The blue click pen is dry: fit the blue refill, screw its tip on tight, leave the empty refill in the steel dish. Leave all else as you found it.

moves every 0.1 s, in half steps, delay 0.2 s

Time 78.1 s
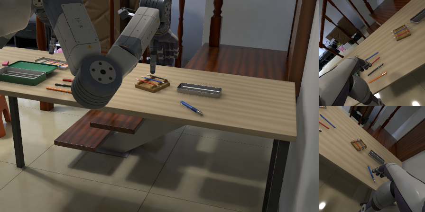C523 R500599554500600500528500596096t515488623i521606624m504606625r487607622l472604602e465582461 L411600599500600500472500404096t515512623i521394624m504394625r487393622l472396602e341604567

hold
Rm500498500
Ri498500500m500481499r500489501l500498501
Ri496500500m500456485r500458494l502476507
Ri495500500m502445462r502437467l506446496
Rm502460456r503450448l507439468
Ri498500500l505462455
Rl501489465
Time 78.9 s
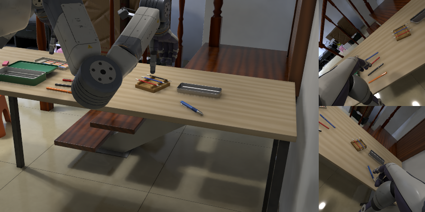C523 R500599554500600500528500596076t515488623i517605624m505552599r488550602l476562605e465582461 L411600599500600500472500404096t515512623i521394624m504394625r487393622l472396602e341604567

Rm500499494l500500486
Rm500500495r500501495l501500495
Rl501501497
Rl500501497 Li501500500r500511501l500502501
Rr500500499l500501499 Li502500500m501500500r500542494l502524507
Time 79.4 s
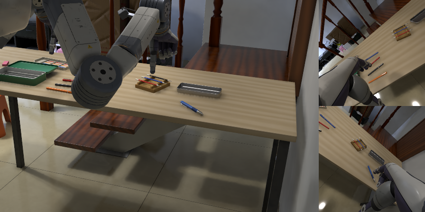C523 R500599554500600500528500596072t515488623i515605624m506544574r490540567l479538561e465582461 L411600599500600500472500404096t515512623i521394624m504394625r487393622l472396602e341604567

Li502500500m502500500r502563467l506554496
Lm502500500r503550448l507561468
Ll505538455
Ll501511465
Ll500500486
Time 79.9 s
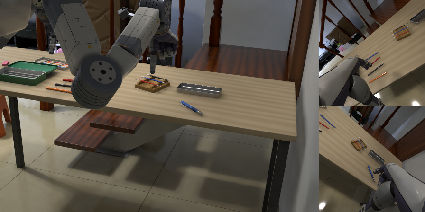C523 R500599554500600500528500596072t515488623i515605624m506544574r490540566l479539560e465582461 L411600599500600500472500404096t515512623i523394624m506394625r490460580l478459586e341604567

Lr500500495l501500495
R499500502 Ll501499497
R497500508502500501500 Ll500499497
R493500517502500504500 Ll500499499
R488498528503498507500
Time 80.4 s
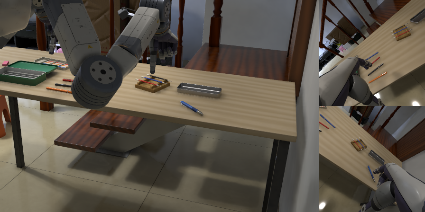C523 R499599555500600500528500596072t515488623i515605624m506544574r490540566l479539560e466582462 L411600599500600500472500404096t515512623i523394624m506394625r490460567l479461560e341604567

R483498539504498508500
R479496549504498508500e524514536
R473494557505498511500e529516546
R468490565504496512500e534512552
R464488570504496512500e540508559
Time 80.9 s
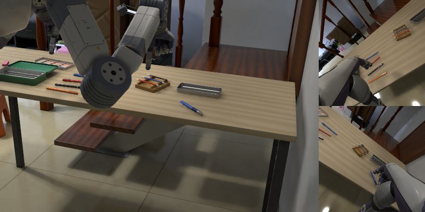C523 R494598566492600504526499596072t515488623i515605624m506544574r490540566l479539560e471585469 L411600599500600500472500404096t515512623i523394624m506394625r490460566l479461560e341604567

R462484573504496512500
R461482575504496512500
R459478574500496510500
R459474571499498509500e550486573
R461472568497500508500e551478574
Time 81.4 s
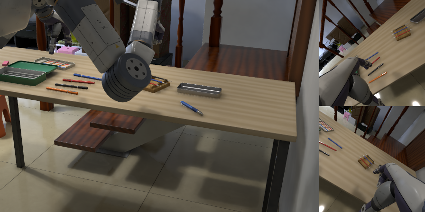C523 R484594585482598505523499597072t515488623i515606624m506544574r490540566l479539560e483586487 L411600599500600500472500404096t515512623i523394624m506394625r490460566l479461560e341604567

R466474561497502505500e548472571
R471474557494506501500e549464570
R480474551493508500500e549454567
R488474543492512497500e546448560
R497476537492514494500e543444554
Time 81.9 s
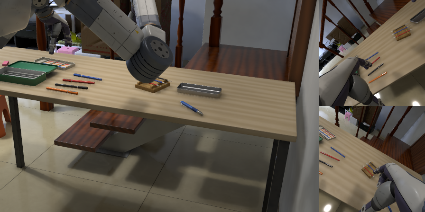C523 R475587601479598501526505596072t515488623i515606624m506544574r490540566l479539560e497577506 L411600599500600500472500404096t515512623i523394624m506394625r490460566l479461560e341604567

R506478531491518492500e539440546
R516478526493522493500e536438536
R526478518494526491500e533432530
R535480512495528489500e530434520
R540478508495528489500e527434514
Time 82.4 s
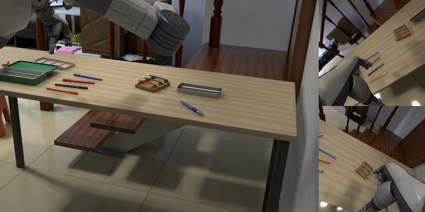C523 R477582608484599497541510591072t515488623i515606624m506544574r490540566l479539560e505564516 L411600599500600500472500404096t515512623i523394624m506394625r490460566l479461560e341604567

R547480503497530491500e522440507
R549480499500530490500e516446501
R551482496500530490500e514450497
R551482493501528491500e512454493
R547484491500528493500e510460492
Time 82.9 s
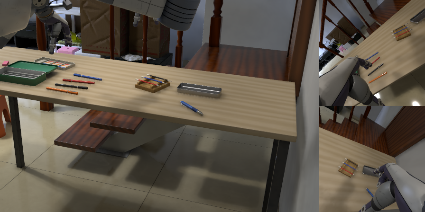C523 R491576609494600497567507574072t515488623i515606624m506544574r490540566l479539560e512546519 L411600599500600500472500404096t515512623i523394624m506394625r490460566l479461560e341604567

R541484489502524494500e508468488
R538486490502522494500e506472492
R532490488502518494500e504478491
R526492491502514497500e502482494
R519494494501510498500e502488494
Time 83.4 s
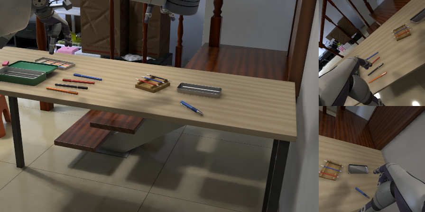C523 R502572607499600499581501558072t515488623i515606624m506544574r490540566l479539560e514537516 L411600599500600500472500404096t515512623i523394624m506394625r490460566l479461560e341604567

R511496498501506498500e500494500
hold
R500500500
hold
hold
B500497500
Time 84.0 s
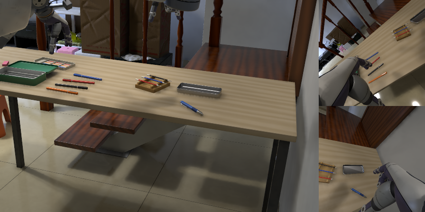C523 R504571606500600500584500554072t515488623i515606624m506544574r490540566l479539560e514535515 L411600599500600500472500404096t515512623i523394624m506394625r490460566l479461560e341604567

B500485500
B500469500
B500456500
B500450500
B500452500
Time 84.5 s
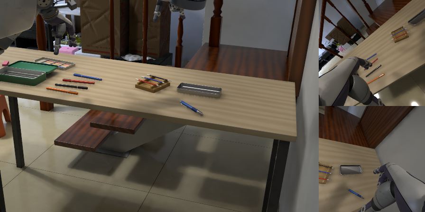C523 R511571604501600500584499554072t515488623i515606624m506544574r490540566l479539560e520536514 L418600597501600500472500404096t515512623i523394624m506394625r490460566l479461560e347604566

B500461501
B500478501
hold
hold
hold
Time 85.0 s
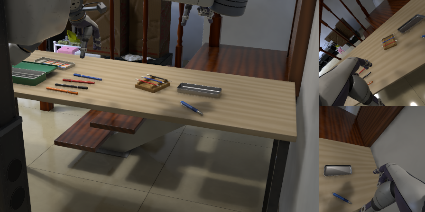C523 R533572598500600500584500554072t515488623i515606624m506544574r490540566l479539560e541535508 L439600591499600500472500404096t515512623i523394624m506394625r490460566l479461560e368604560

hold
hold
hold
hold
hold
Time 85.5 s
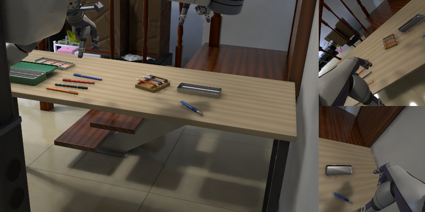C523 R531571598500600500584500554072t515488623i515606624m506544574r490540566l479539560e541536508 L438600591500600500472500404096t515512623i523394624m506394625r490460566l479461560e368604560

hold
hold
hold
hold
Re500506500 Le505506503
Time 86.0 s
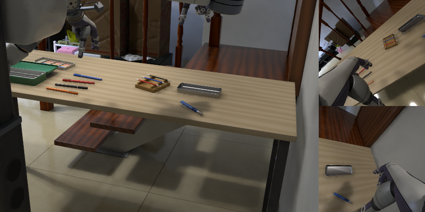C523 R531571598500600500584500554072t515488623i515606624m506544574r490540566l479539560e541535508 L438600591500600500472500404096t515512623i523394624m506394625r490460566l479461560e368604560

hold
hold
hold
hold
hold
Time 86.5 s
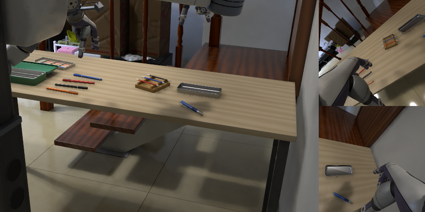C523 R531571598500600500584500554072t515488623i515606624m506544574r490540566l479539560e541536508 L438600591500600500472500404096t515512623i523394624m506394625r490460566l479461560e368605560

R500520500t500508502i500493502 L502508508499500497500t500495501i500508501m500505500
R500542500t500512501i500489501 L508516517498502496500e484500516
R501564498t500512501i500487501 L511524527497504493500t500494501i501507500m500505500e476498532
R502578501t500510498i500488495 L514530533498504492500t500493500i501505500m500505500e469496539
R502586501t500509493i500488487 L515536539497504491500t500494500i500505500m500505500e466494535
R500588500t500512485i500488483 L517538543495504489500t500495500i500506500m500505500e470496523
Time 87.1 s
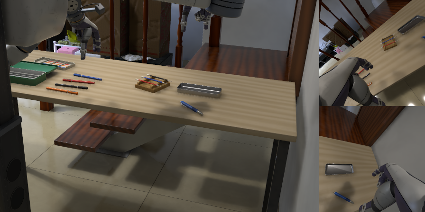C523 R531581598500600500584500554052t515500625i515592625m506544574r490540566l479539560e540539507 L440603595503600499471500404090t515506624i524404625m506399625r490460566l479461560e364605565

R501588498t501511485i501490488 L517538543495504489500t500494500i500506500m500505500e474500509
R501590498t501511489i501490495 L517540543498504489500t500494500i500506500m500505500
R501590498t500507497i500499500 L518540544498504489500t500494500i500506500m500505500
R500590500t501514495i502489496m500500498r500500498l500500498 L518540544496504488500t500495500i500506500m500505500
R500590500t501504499i501496499m501500500r500499500l500500499 L518540544496504488500t500495500i500505500m500505500
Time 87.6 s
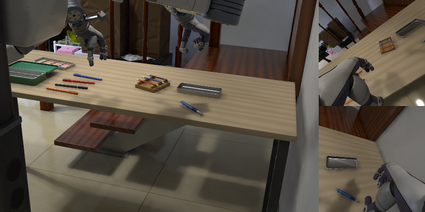C523 R531603598500600500584500554027t516516608i516574608m506544574r490540566l479539560e540544507 L444613605511599495467499406073t515497624i524412625m506407625r490460566l479461560e358604569

R501590498m500500501r499500500 L516542545496504488500t500495500i500505500m500505500
R501588498t500497501m500500501r500500501l500500501 L517538543498504489500t500495500i500505500m500505500
R501588498t500504498i501494498m500500499r500500499l501500500 L515538542498504489500t500495500i500505500m500505500
R502584501t501513496i502487495m500500497r500500497l500500498e487532515 L514532536497504491500t500496500i500505500m500505500
R500576500t500500501i499502501m500500501r500500501l500500501 L511528530498504492500t500496500i500505500m500505500
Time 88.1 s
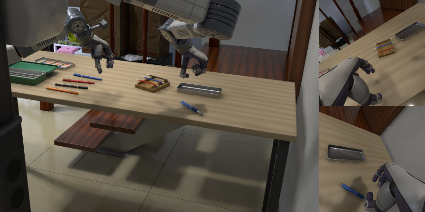C523 R531627598500600500584500554017t517524606i517569607m506544574r490540566l479539559e537553509 L449623617521597491463499407057t515490624i524420625m506414625r490460566l479461560e356604570

R500558500t500496502m500500502r500500501l500500501 L509520523499502494500t500496500i500505500m500505500
R501540498m500500502 L506514516498500496500t500496500i500505500m500505500
R500520500 L504506508499500497500t500496500i500505500m500505500
Lt500496500i500505500m500505500
R500500500 L500500500t500496500i500505500m500505500
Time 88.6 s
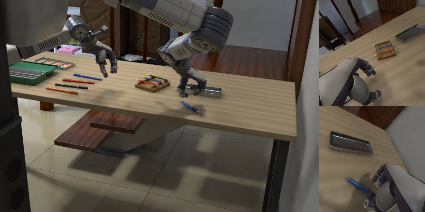C523 R531644598500600500584500554015t517526606i517569608m506543574r490540566l479539559e534560512 L452630624527596488461500408043t515483624i524428625m506422625r490460566l479461560e356603572

R500500500 L500500500t500496500i500505500m500505500
Lt500496500i500505500m500505500
Lt500496500i500505500m500505500
Lt500496500i500505500m500505500
Lt500496500i500505500m500505500
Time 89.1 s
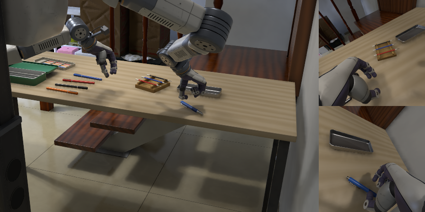C523 R532645598500600500584500554016t517525607i517569608m506543574r490540566l479539559e534561512 L452630624527596488461500408029t515477624i524436625m506430625r490460566l479461560e356603572

Lt500496500i500505500m500505500
Lt500495500i500503500m500505500
Lt500495500m500505500
Lt500495500m500505500
Lt499495500
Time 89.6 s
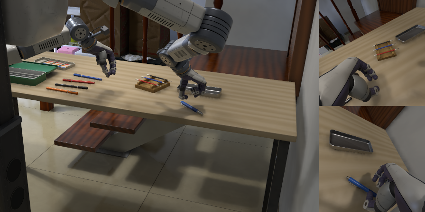C523 R532645598500600500584500554016t517525607i517569608m506543574r490540566l479539559e534561512 L452630624527596488461500408014t516471624i524444625m506439625r490460566l479461560e356603572

Lt499495500
Lt500498500i500501500
R501512506 Lt500499500i499500500
R500530514 Lt500498500i500499500
R500540514 Li500499500
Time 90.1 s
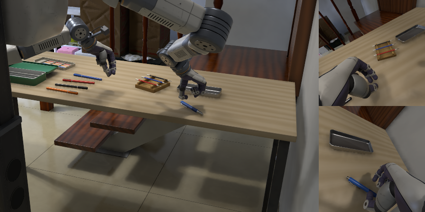C523 R532645598500600500584500554016t517525607i517569608m506543574r490540566l479539559e534561512 L452630624527596488461500408006t515464624i524444625m506443625r490460566l479461560e356603572

R500540510
R499526504
R499510502 Li500501500
hold
hold
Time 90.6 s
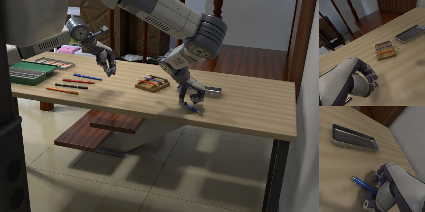C523 R531654601500600500584500554016t517525607i517569608m506543574r490540566l479539559e530566516 L452630624527596488461500408004t515463624i524443625m506443625r490460566l479461560e356603572

hold
R501504498
R501506498
R500508500
R500510500
R500510500
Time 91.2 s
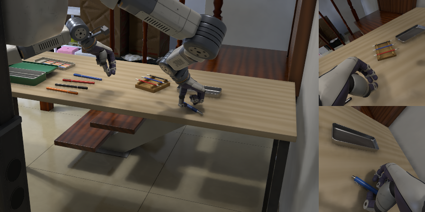C523 R532654601500600500584500554016t517525607i517569608m506543574r490540566l479539559e530566516 L452630624527596488461500408004t515463624i524444625m506443625r490460566l479461560e356603572

R500510500
R499510502
R498510499
R500500500
R500498500
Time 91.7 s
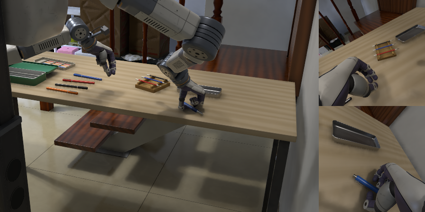C523 R532656601500600500584500554016t517525606i517569607m506543574r490540566l479539559e529568516 L452630624527596488461500408004t515463624i524444625m506443625r490460566l479461560e356603572

R500500500
hold
hold
hold
Rt500505500i500495500
hold
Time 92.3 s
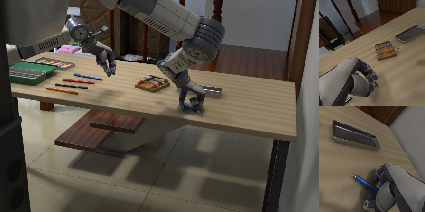C523 R532656601500600500584500554016t517525606i517569608m506543574r490540566l479539559e530568516 L452630624527596488461500408004t515463624i524444625m506443625r490460566l479461560e356603572

Ri501495500
Rt500502500i501495500
Ri501495500
Rt500501500i500495500
Rt500503500i500495500
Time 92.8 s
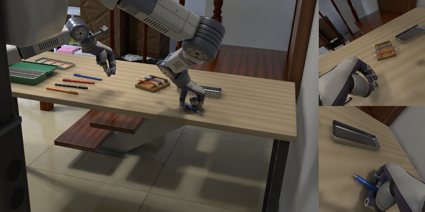C523 R532656601500600500584500554007t517530607i518562608m506543574r490540566l479539559e530568516 L452630624527596488461500408004t515463624i524444625m506443625r490460566l479461560e356603572

Rt500504500i500495500
Rt500504500i500495500
Rt501504497i501495497m500500499
Rt502513492i503487491m500500497r500500498l500500498
Rt503521486i505481485r500500497l501500497
Rt503523486i505480486m500500497r500500497
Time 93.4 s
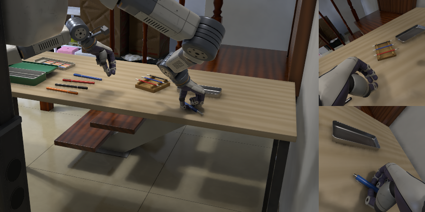C523 R532656601500600500584500554002t517533607i518557608m506543574r490540566l479539559e530568516 L452630624527596488461500408004t515463624i524444625m506443625r490460566l479461560e356603572

R500500500500502500500t503523486i505480487m500500497r500500497l501501497
Rm500500497r500500497
Rt503523485m500500497r500500497l500500498
Ri505479486m500500497r500500497l500500498
R499494502
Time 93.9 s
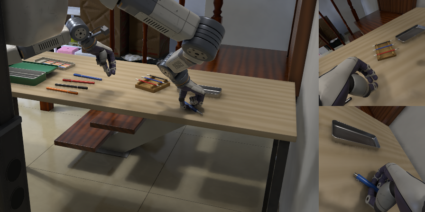C523 R532656601500600500584500554000t518535606i519556607m506543569r490540561l479540555e529568516 L452630624527596488461500408004t515463624i524444625m506443625r490460566l479461560e356603572

R497474501500498500500m500500497r500501497l500501498
R491456503500494500500
R472456510500484500500
R450472517500474500500i505479485m500501498r500501499l500501499
R433486520499468502500
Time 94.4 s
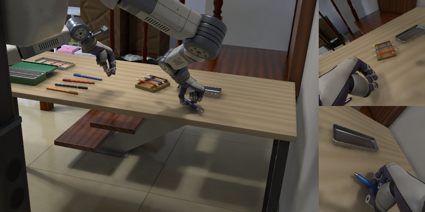C523 R530650601500600500583500556000t518535606i519556607m506543564r490541557l479541552e531565515 L452630624527596488461500408004t515463624i524444625m506443625r490460566l479461560e356603572

R427496523499464502500
R423500525500462500500r499501499e495504518
R425500524500462500500
R425498524500462500500
R427500523502462501500
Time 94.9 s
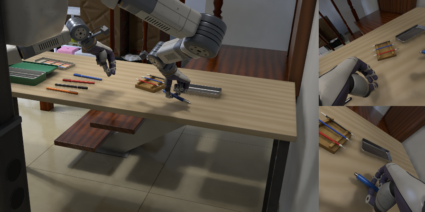C523 R514648606500600500564500577000t518535606i519556607m506544563r490542556l478542551e530566517 L452630624527596488461500408004t515463624i524444625m506443625r490460566l479461560e356603572

R428502521502462501500
R433506520500466500500
R451518515500476500500
R467532509499484502500
R485538504
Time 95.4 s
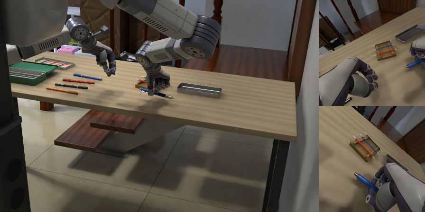C523 R494649612500600500533500595000t518535606i519556607m506544563r490542556l478542551e527570524 L452630624527596488461500408004t515463624i524444625m506443625r490460566l479461560e356603572

R496534502e490512510
R500522500
hold
hold
hold
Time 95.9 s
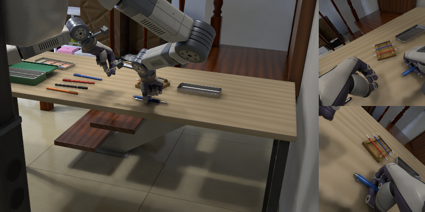C523 R491656613500600499528501596000t518535606i519556607m506544563r490542556l478542551e525572526 L452630624527596488461500408004t515463624i524444625m506443625r490460566l479461560e356603572

Rt503522486i505480486m500501500r500501500
Rt501511494i502489494
Rt500499500i500499500m500499500r500499500
Rt500498500i499502500m500499500r500499500
Rt500496500i498504500
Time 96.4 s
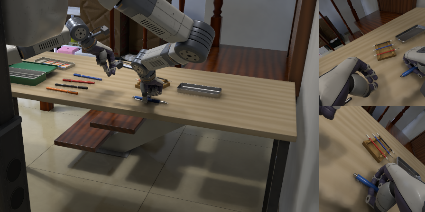C523 R491656613500600499528501596001t518534607i521556607m506545563r490543556l478542551e525572526 L452630624527596488461500408004t515463624i524444625m506443625r490460566l479461560e356603572

R500500500500498500500t499491499i498511499m500500503r500499502l500499501
Rt500490500i498511499m500499506r500499504l501497503
Rt500496500i499507500m500499508l501498505
Rt500501500m500499507r500500506l500500504
Ri500499501m500500505l500500503
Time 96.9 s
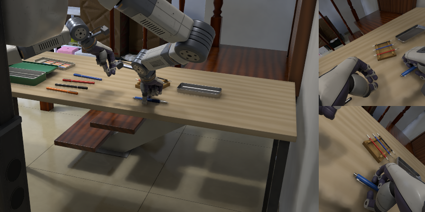C523 R491656613500600499527501596015t517525606i518566607m506544566r490541558l478540553e525572526 L452630624527596488461500408004t515463624i524444625m506443625r490460566l479461560e356603572

Rr500500504
Rm500501502l500500502
Rr500500502
R500486500l501500502
R500466500l501500501
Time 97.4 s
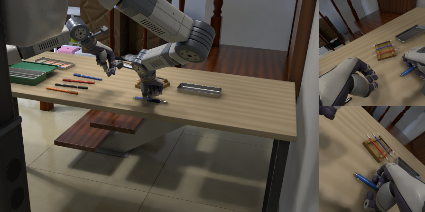C523 R491656613500600499527501596014t517526606i517567608m506543574r490540565l478539558e525572526 L452630624527596488461500408004t515463624i524444625m506443625r490460566l479461560e356603572

R506454499504500501500 L508502498
R509454497512502501500 L522504493
R517470492521502502500 L538506487
R527490489528502505500 L551510486
R528502488531502504500 L560512483e543488508
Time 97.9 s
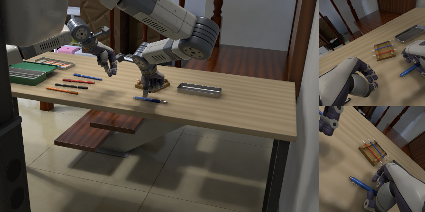C523 R492647613499600505528495596014t517526606i517567608m506544574r490540566l479539559e528569521 L455631623527595488461500408004t515463624i524444625m506443625r490460566l479461560e360603571

R528504488531502504500 L565514479e538478526
R524504490528502505500 L566520482e537472535
R519504494521502505500 L563526482e538472533
R511502495513500502500 L555534484e536474529
L543536486e530478520
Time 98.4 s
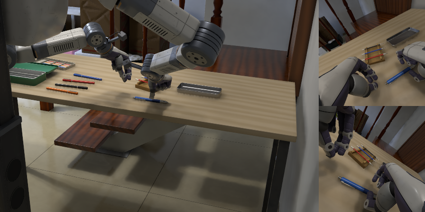C523 R498647611496595531530472591014t517526606i517567608m506544574r490540566l479539559e528571508 L472635619527596488461500408004t515462624i524444625m506443625r490460566l479461560e370597577

L530532491e524482514
L522526493e519486508
R500502500 L511516498e511492505
hold
hold
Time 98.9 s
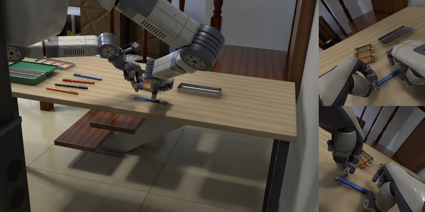C523 R499647611495594535530468590014t517526606i517567608m506544574r490540566l479539559e528571507 L481643616527596488461500408004t515462624i524444625m506443625r490460566l479461560e376593581

Rt501500501i501499500m500498500r500498500l501498500
Rt510513505i504492503m499498491r500498493l500498495 L500500500
Ri504488493m499498491r500498493l500499495
Rt509510505i503487493m499498492r500499494
Rt507502504i500488492
Rt506499504i499490491
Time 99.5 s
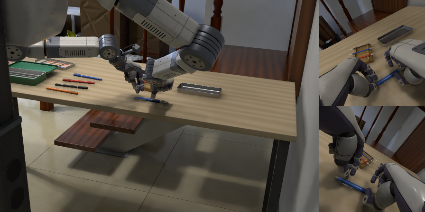C523 R499647611495594534530469590000t526537611i521557605m506542566r490538560l479538555e528572507 L481643616527596488461500408004t515462624i524444625m506443625r490460566l479461560e377593581

Rt506498504i499490490
Rt506497504i499491490
Rt506496503i499493489
Rt507496503i500494489
Rt507496502i500495489
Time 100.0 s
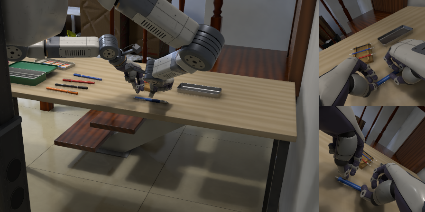C523 R499647611495594534530468590000t535536617i520543592m505540564r490538559l479538554e528572507 L481643616527596488461500408004t515462624i524444625m506443625r490460566l479461560e377593581

Rt507497501i500496489
Rt506497500i499498490
Rt497482502i500500493
Rt508499499i500502495
Rt508524494i501503496
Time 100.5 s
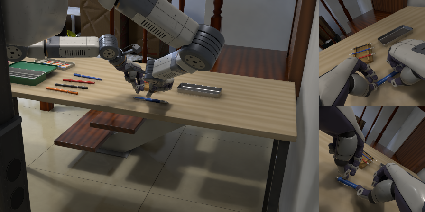C523 R499647611495594534530468590000t546529620i520535573m505540564r490538559l479538554e528572507 L481643616527596488461500408004t515462624i524444625m506443625r490460566l479461560e377593581

Rt507537488i500503496
Rt500539482i500503496
Rt495533479i500503496
Rt495524482i501503497
Rt495515485
